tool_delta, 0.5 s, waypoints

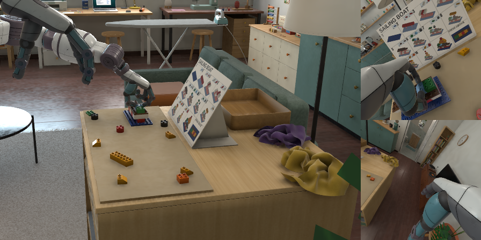R -259 251 953, -1 100 0, 100 1 -1, 119, tips 21 -14 152, 30 130 154, 6 130 155. L -167 661 1958, -3 100 0, -95 -3 -32, 13, tips 25 -34 133, 27 -80 135, 9 -56 78. Base. Camera 736, 1 35 94, 100 -2 0

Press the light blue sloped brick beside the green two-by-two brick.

R500500500t500500500 L497500516500500500487t501487494i502515493m500500500 B500500500
